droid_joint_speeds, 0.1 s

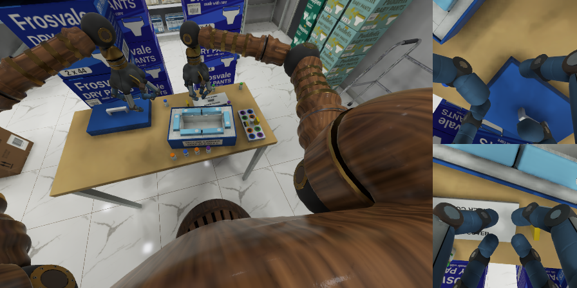R joints 38 85 -86 95 86 -95 11, 721 -161 126, -2 0 -100, 70 71 -1, 31, tips 0 -25 179, 25 0 179, 0 26 179, -25 0 179. L joints 36 89 -83 100 90 -97 48, 688 116 190, 0 0 -100, -96 28 0, 60, tips 0 37 175, 34 0 132, 0 -42 179, -34 0 132. Torso joints 245. Base. Camera 100 -24 673, 47 -18 -87, -36 -93 0

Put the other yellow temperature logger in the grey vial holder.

[-0.45, 0.03, -0.06, -0.54, -0.04, 0.15, -0.16, 0.84, 0.000, 0.000, 0.000, 0.000, 0.000, 0.000, 0.000, 0.000, 0.000, 0.000, 0.000, 0.000, 0.00, 0.01, 0.01, 0.00, 0.01, -0.01, 0.01, 0.69, 0.000, 0.000, 0.000, 0.000, 0.000, 0.000, 0.000, 0.000, 0.000, 0.000, 0.000, 0.000, -0.006, 0.000, 0.000, 0.00]
